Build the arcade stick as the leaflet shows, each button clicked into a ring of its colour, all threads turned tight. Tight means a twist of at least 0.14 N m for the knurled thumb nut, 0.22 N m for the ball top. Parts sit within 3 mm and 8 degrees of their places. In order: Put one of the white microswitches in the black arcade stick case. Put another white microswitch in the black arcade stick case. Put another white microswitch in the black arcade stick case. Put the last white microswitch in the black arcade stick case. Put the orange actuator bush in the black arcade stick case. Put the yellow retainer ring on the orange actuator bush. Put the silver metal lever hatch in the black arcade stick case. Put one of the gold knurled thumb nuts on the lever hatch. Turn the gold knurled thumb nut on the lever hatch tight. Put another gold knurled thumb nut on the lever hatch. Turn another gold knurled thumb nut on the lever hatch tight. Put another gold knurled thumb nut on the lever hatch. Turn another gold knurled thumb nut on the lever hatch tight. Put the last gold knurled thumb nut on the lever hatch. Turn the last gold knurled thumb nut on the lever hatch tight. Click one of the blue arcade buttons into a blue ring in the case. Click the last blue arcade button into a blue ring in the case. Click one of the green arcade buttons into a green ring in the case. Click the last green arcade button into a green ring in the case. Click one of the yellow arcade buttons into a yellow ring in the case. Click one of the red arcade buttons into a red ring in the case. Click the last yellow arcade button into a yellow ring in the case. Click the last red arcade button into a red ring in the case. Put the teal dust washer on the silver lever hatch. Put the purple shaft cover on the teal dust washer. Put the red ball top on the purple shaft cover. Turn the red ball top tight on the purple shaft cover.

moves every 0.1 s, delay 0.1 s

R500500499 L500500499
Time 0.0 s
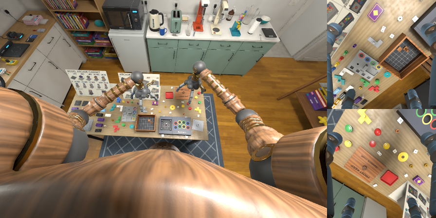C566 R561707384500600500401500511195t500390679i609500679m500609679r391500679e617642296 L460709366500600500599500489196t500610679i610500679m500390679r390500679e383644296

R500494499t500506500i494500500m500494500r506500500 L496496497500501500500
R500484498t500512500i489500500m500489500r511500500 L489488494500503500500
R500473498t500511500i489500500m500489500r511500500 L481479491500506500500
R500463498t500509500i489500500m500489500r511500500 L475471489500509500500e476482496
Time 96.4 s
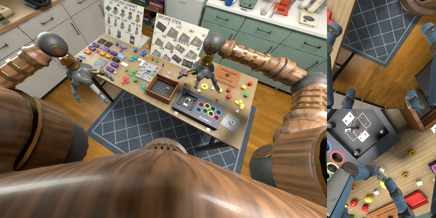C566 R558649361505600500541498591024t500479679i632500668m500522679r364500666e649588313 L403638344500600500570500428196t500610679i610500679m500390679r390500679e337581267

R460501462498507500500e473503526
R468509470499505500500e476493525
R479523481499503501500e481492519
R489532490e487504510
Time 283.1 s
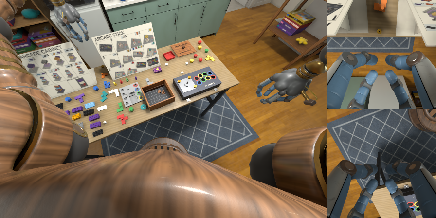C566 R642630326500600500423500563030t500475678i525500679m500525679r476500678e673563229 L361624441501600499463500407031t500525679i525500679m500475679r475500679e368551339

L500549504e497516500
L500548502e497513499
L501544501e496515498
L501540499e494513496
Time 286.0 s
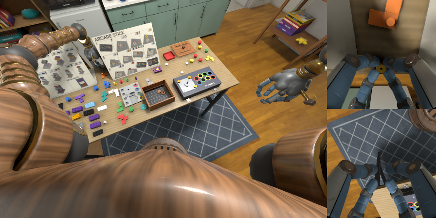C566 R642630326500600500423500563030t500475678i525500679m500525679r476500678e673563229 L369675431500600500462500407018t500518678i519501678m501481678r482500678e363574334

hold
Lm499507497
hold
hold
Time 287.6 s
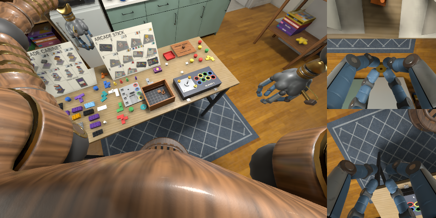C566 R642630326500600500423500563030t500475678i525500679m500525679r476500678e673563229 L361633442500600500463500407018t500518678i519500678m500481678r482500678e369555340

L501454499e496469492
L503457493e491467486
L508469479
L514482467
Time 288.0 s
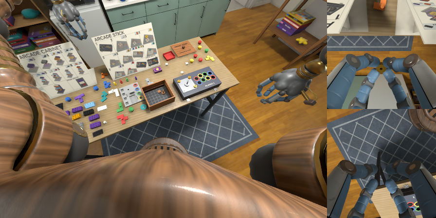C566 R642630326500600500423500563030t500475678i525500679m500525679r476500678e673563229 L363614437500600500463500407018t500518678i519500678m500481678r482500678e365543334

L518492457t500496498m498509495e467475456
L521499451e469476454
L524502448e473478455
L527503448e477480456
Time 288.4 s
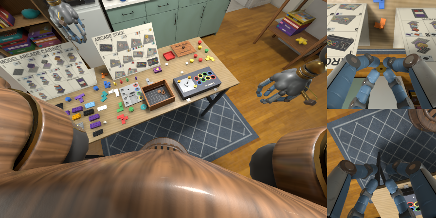C566 R642630326500600500423500563030t500475678i525500679m500525679r476500678e673563229 L373612416499600501463500407017t500518678i519500678m500481678r482501678e351534316

L531505450e483482463
L537507454m500508496e489484471
L545509462499496498500e496485482
L552511470499489498500e502485494
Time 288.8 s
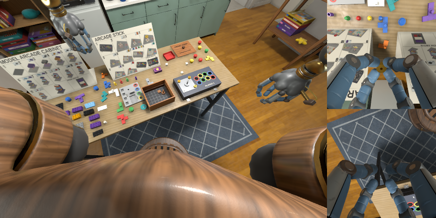C566 R642630327500600500423500563030t500475678i525500679m500525679r476500678e673563230 L389613396499600501465501406017t500518678i519500678m500481678r482501678e346528304

L559512478499485498500e506493507
L564513484499484498500e506508517
L565515487499484498500e511507524
L565515487500484498500e518497528
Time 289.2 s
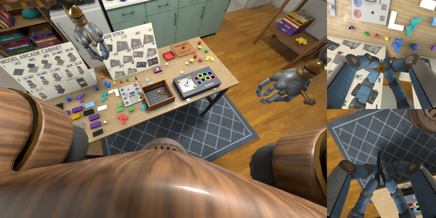C566 R642630327500600500423500563030t500475678i525500679m500525679r476500678e673563230 L413617388500600501485501401017t500518678i519501678m500481678r482501678e347529307

L565513487500485499500e523492531
L565513486500485499500e527492534
L565513486500485498500e531493536
L564513487500485498500e535495538
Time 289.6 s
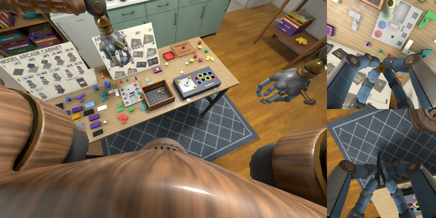C566 R642630327500600500423500563030t500475678i525500679m500525679r476500678e673563230 L441622382500600501509501400017t500518678i519501678m500481678r482501678e356528320

L564514487500485498500e540496539
L564514487500485498500e546497540
L564513486500485499500e550498540
L565512487500485499500e553500539
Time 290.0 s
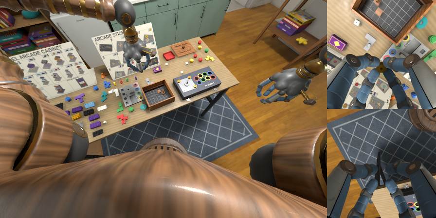C566 R641630326500600500423500563030t500475678i525500679m500525679r476500678e673563229 L470628376501600502531502405017t500518678i519501678m500481678r482501678e372527337

L565513487500485498500e557502536
L564513486500485498500e560503533
L563513486500485499500e563504530
L564513487501485499500e567505527
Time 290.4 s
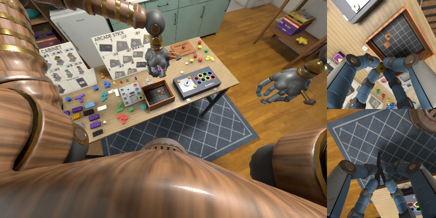C566 R641630326500600500423500563030t500475678i525500679m500525679r476500678e673562229 L502633368501600502555501416017t500518678i519501678m500481678r482501678e402530355

L564512487501485498500e568506522
L562512487501486498500e567508518
L554513489500487499500e561509513
L543515491500488499500i493500497r508501496e552510509
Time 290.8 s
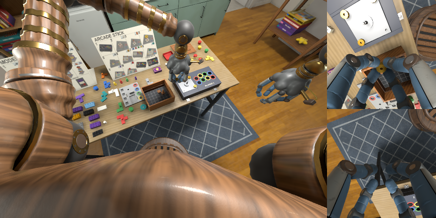C566 R641630326500600500423500563030t500475678i525500679m500525679r476500678e672562230 L528638362501600503571502430017t500518678i519501678m500481678r482501678e427534363

L530522494501492499500e541512506
L518532497e531517505
L508535500500499499500e522519504
L502530501
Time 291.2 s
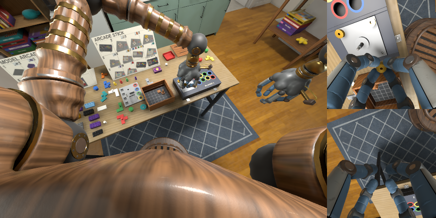C566 R641630327500600500423500563030t500475678i525500679m500525679r476500678e672562230 L538650360501600504576502436017t500518678i519501678m500481678r482501678e439542366

L499519502
L498508501
hold
hold
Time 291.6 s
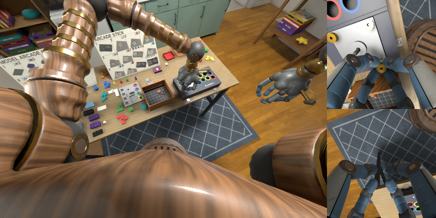C566 R641630326500600500423500563030t500475678i525500679m500525679r476500678e672562230 L538655360501600504577501436017t500518678i519501678m500481678r482501678e440545366

hold
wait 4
L499508501
L500514501
L500514501
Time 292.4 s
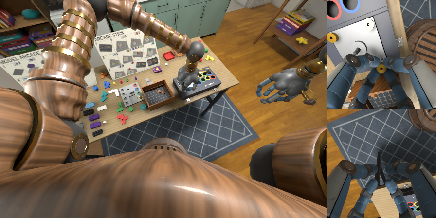C566 R641630327500600500423500563030t500475678i525500679m500525679r476500678e672562230 L538657360501600504576502436017t500518678i519501678m500481678r482501678e440547367

L500511501
L499509501
L499508501
L499506501
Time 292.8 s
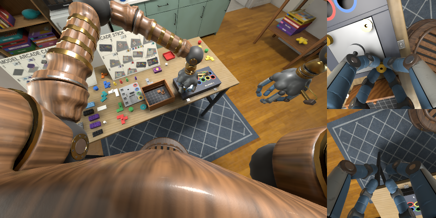C566 R641630326500600500423500563030t500475678i525500679m500525679r476500678e672562230 L538660360501600504576501436017t500518678i519501678m500481678r482501678e441549367

Li492498496m499507497
hold
hold
L499501501500506500500t500494497i490498495m499508496r509501495e510494499
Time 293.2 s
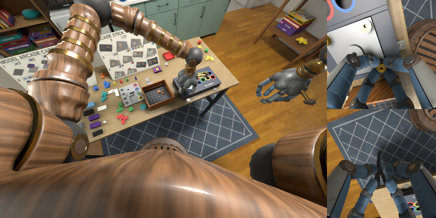C566 R641630327500600500423500563030t500475678i525500679m500525679r476500678e672562230 L538661360501600504576501436017t500518678i519501678m500482678r482501678e441550367

L499501501500514500500t500492496i487498493m499512494r513501493
L499502501501527501500i486499492m500512493
L499502501501539501500t500491496e509498500
L499501501500545502500
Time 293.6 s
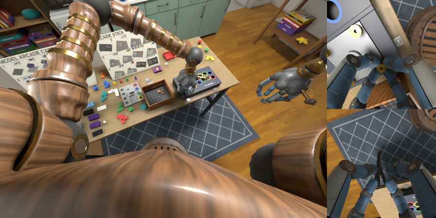C566 R641630326500600500423500563030t500475678i525500679m500525679r476500678e672562230 L539661360502600504546503411017t500518678i518501678m499482678r482502678e441549367

L499501501500546502500e508498500
L499501501501547502500m501512494e510496499
L499502502501547502500
L499501502501546502500e507499500
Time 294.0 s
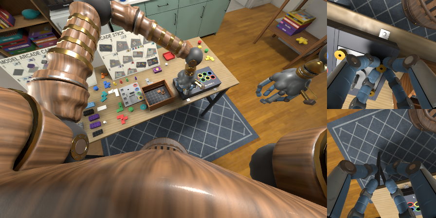C566 R641629326500600500423500563030t500475678i525500679m500525679r476500678e672562230 L539661360501600504477504403016t500518678i518501678m500482678r482501678e441548367

L499501502500546502500e508497500
L499502501501546502500e509497500
L499502501501546502500e510496499
L499502501501546502500
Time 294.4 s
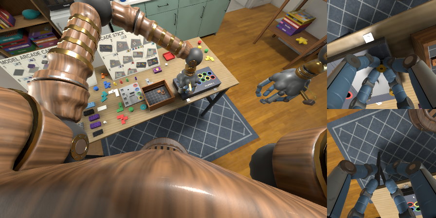C566 R641630327500600500423500563030t500475678i525500679m500525679r476500678e672563230 L539662360501600504420504440016t500518678i518501678m500482678r482501678e442548367

L499501501500546502500e507499500
L499502501500546502500e508497500
L499502501501547502500
L499501501501547502500e509496499
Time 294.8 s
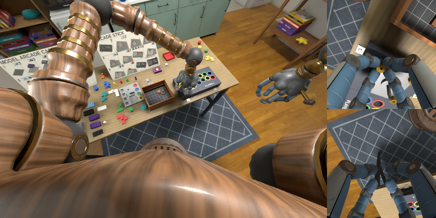C566 R641630326500600500423500563030t500475678i525500679m500525679r476500678e672562230 L539662360501600504400501497016t500518678i518501678m500482678r482501678e442548367

L499502501501547502500
L499502501501548502500e507498500
L499502501500549502500e508497500
L499502501500548502500i488500493m502512493r514500492
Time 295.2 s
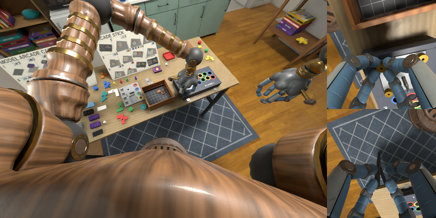C566 R641630327500600500423500563030t500475678i525500679m500525679r476500678e672563230 L538662360501600504430498571016t500518679i518501678m499482678r482501678e442548367

L499502501501547502500e507498500
L499502501501547502500e510495499
L499502501501547502500
L499501501501546502500e506500500
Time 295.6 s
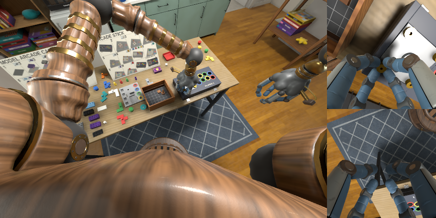C566 R641630326500600500423500563030t500475678i525500679m500525679r476500678e672562230 L539661360501600504493496600016t500518679i518501678m500483677r483501678e442547367

L498501501501546501500e506498500
L498502501500546502500e509495499
L499502501500546502500
L499501502501546502500t500491495r513501493e506500500
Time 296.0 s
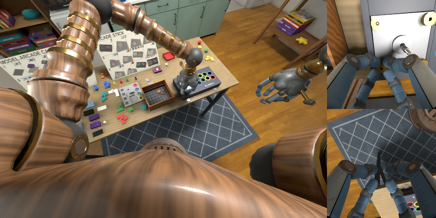C566 R641630326500600500423500563030t500475678i525500679m500525679r476500678e672562230 L539661360501600504559496581016t500518679i518502678m501483677r483501678e442547367

L498501502501546501500e507498500
L499502502501547502500e507496500
L499502502501547502500
L499501502500543502500e509497499
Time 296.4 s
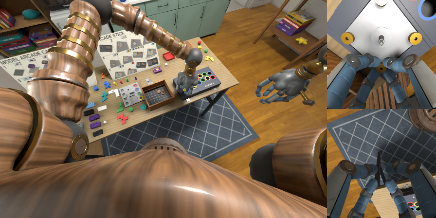C566 R641631327500600500423500563030t500475678i525500679m500525679r476500678e672563230 L539662360502600505595497531016t500518679i518501678m501482677r483501678e442548367

L499501502500526501500i487498493m500511494r512502493
L499502502500509500500
hold
hold
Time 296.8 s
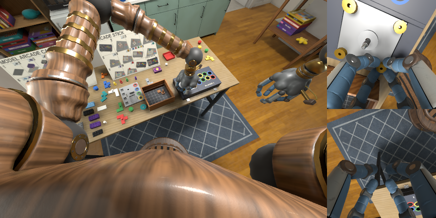C566 R641630327500600500423500563030t500475678i525500679m500525679r476500678e672562230 L539662360502600504600498499016t500518678i518501678m500482677r483501678e442547367

Lt500493496i490499495m500508496r509501495
L499501501500498500500t500498499i497500499m500503499r503500499
L499501501500497500500t500501500i501500500m500499500r499500500
Lt500501500i501500500m500499500r499500500
L499502501500498500500t500502500i502499500m500498500r498500500
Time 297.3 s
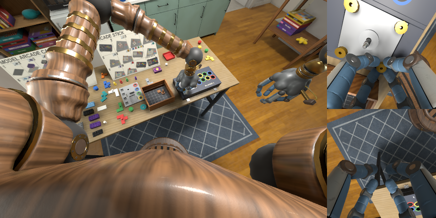C566 R641630327500600500423500563030t500475678i525500679m500525679r476500678e672562230 L538662360502600504600498502019t500519679i520501678m500481678r481501678e442547367

L499501501500497500500t500502500i502500500m500498500r498500500
L499495501500495500500t500504500i504500500m500496500r496500500
L499490501500490499500i502500500m500498500
L499492501500475498500t500503500i502499500m500497500r497500500e505493499
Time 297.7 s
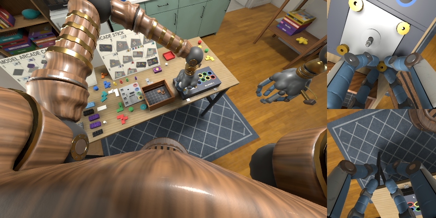C566 R641630326500600500423500563030t500475678i525500679m500525679r476500678e672562230 L538659360502600504599498511026t500523679i523501678m500478678r478501678e441545366

L499498501499460498500t500502500i502499501m500498501r498500501e509494499
L499502501499454498500m500498501r498499501
L500502501499453498500m500498501e509500500
L499502501499453498500i501500500e511496499
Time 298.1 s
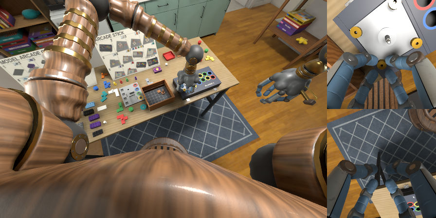C566 R641630326500600500423500563030t500475678i525500679m500525679r476500678e672563230 L538658360502600505572495569030t500525679i524500679m500476678r476500679e441545366

L499501501499454498500r499500500
L499501500499454498500e508500500
L499501501499453498500e509499500
L499502501499453498500e511496499
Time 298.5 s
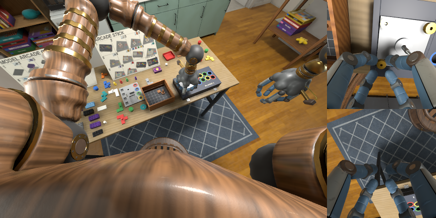C566 R641630326500600500423500563030t500475678i525500679m500525679r476500678e672563230 L538658360502600505510495599030t500525679i525500679m500475679r475500679e442544366

L500502501499453498500
L500502501499453498500e508499500
L499501502499453498500e510496499
L499502501499454498500
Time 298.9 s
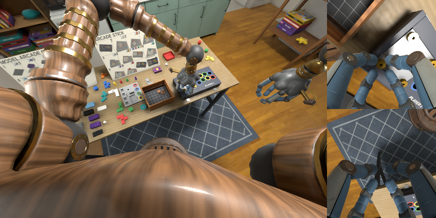C566 R641630326500600500423500563030t500475678i525500679m500525679r476500678e672562230 L539658360501600505442497582030t500525679i525500679m500475679r475500679e442543366

L499502501499454498500e507499500
L499501501499453498500e510495499
L499501501499453498500
L499502501499453498500e507499500
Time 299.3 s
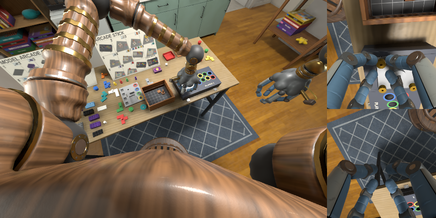C566 R641630326500600500423500563030t500475678i525500679m500525679r476500678e672562230 L539658360501600504403500524030t500525679i525500679m500475679r475500679e443543366

L499501502499453498500e507498500
L499502501499454498500e509495499
L499502501499454498500
L499501501499453498500e509496499
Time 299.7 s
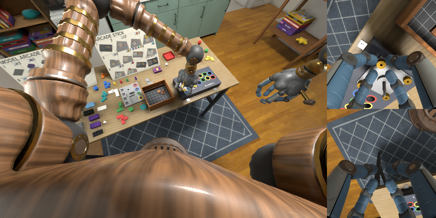C566 R641630326500600500423500563030t500475678i525500679m500525679r476500678e672562230 L539658360501600504411503455030t500525679i525500679m500475679r475500679e443542366

L499501501499453498500
L499501501499453498500e509496499
L499502501499453498500
L499502501499454498500e509496499
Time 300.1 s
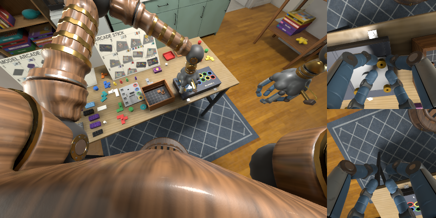C566 R641630326500600500423500563030t500475678i525500679m500525679r476500678e672562230 L538658361501600504454504411030t500525679i525500679m500475679r475500679e443541366

L499502501499454498500
L499501501499453498500e509496499
L499503501499453498500
L499505502499453498500e510497499
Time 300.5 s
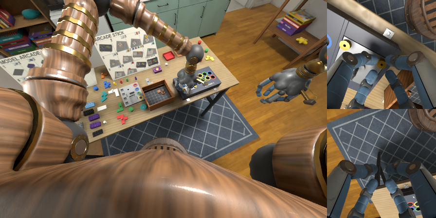C566 R641630326500600500423500563030t500475678i525500679m500525679r476500678e672562230 L538659360501600504531503405030t500525679i525500679m500475679r475500679e444541366

L499506502500457498500r501500500
L500507502500473498500t500496499i495500498m500505498r505500498
L499509501t500498500i498500500m500502500r502500500
L499507501500500500500t500493500i493500500m500507500r507500500
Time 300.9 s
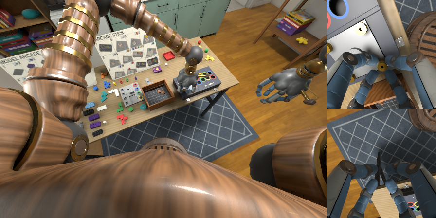C566 R641630327500600500423500563030t500475678i525500679m500525679r476500678e672562230 L539660361502600504568502426027t500523678i523500678m500477678r477500678e444541366

L499503501500502500500t500497501i496500501m500504501r504500501
Lt500496499i495500498m500505498r505500498
L499501501500501500500t500494496i492500495m500508495r510500494
Lt500492495i490500494m500510494r512500493
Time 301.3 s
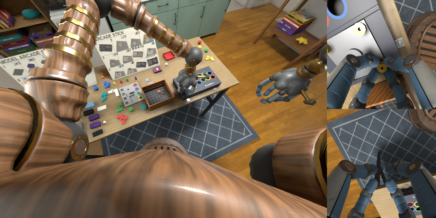C566 R641630326500600500423500563030t500475678i525500679m500525679r476500678e672562230 L538661361502600504566502425018t500519679i518500678m500482678r481500678e444542366

Lt500494496i494500496m500506496r508500495
Lt500495497
hold
hold
L499499501
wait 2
L499500501500506500500t500493496i492500496m499508496r510500495
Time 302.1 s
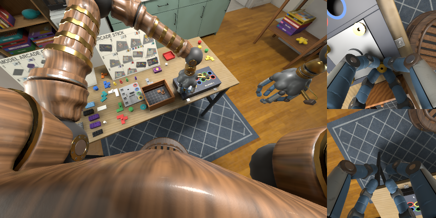C566 R641630326500600500423500563030t500475678i525500679m500525679r476500678e672562229 L538662360502600504566502425017t500519678i518500677m501482677r481500678e444542366

L499500501500514500500t500492496i491500495m499509495r511500494
L499499501500527501500t500493496i492500496m499507496r510501495e509496499
L499499501501540502500t500494497i494500497m499506497r508501496
L499500501501546502500i492500496m499507496r509501495e507500500
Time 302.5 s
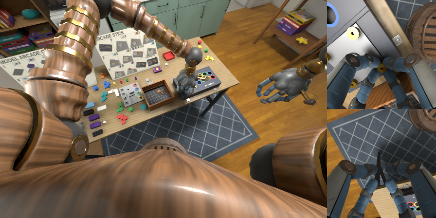C566 R641630326500600500423500563030t500475678i525500679m500525679r476500678e672562229 L539662360502600504540503409017t500519678i518500677m500482677r481500677e444542366

L499500501500547502500t500492496i491500495m500509496r511500494e506501500
L499500501500547502500i490500495m500509495r512500494e509498499
L499500501501547502500
L499500501501547502500r511500494e507500500
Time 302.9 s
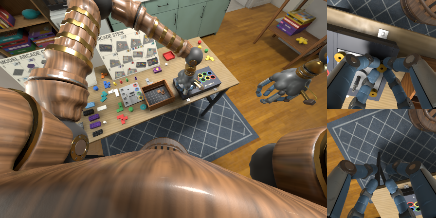C566 R641630326500600500423500563030t500475678i525500679m500525679r476500678e672562229 L539661360501600504471504404017t500518678i518500677m501482677r482500677e444543366

L499500502501547502500e507499500
L499500502501547502500
L499500501500547502500e508498499
L499500502500546502500
